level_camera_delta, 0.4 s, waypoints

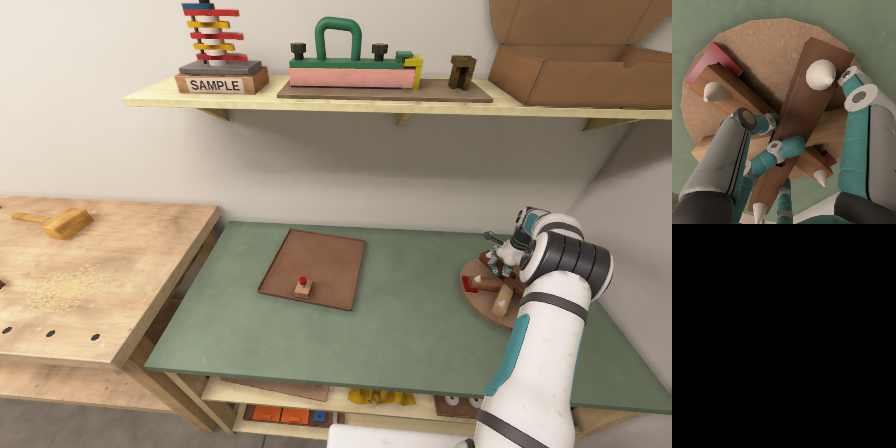R 594 751 610, 7 100 4, 97 -6 -25, 144, tips 0 -21 147, 85 -23 146, 74 101 122, -54 77 144, 14 4 120. Base. Camera 831, 0 65 76, 100 0 0

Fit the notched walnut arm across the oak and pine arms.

R500506504492500511486t500515492i495493501m500500501r499493502l500499502 B500500500
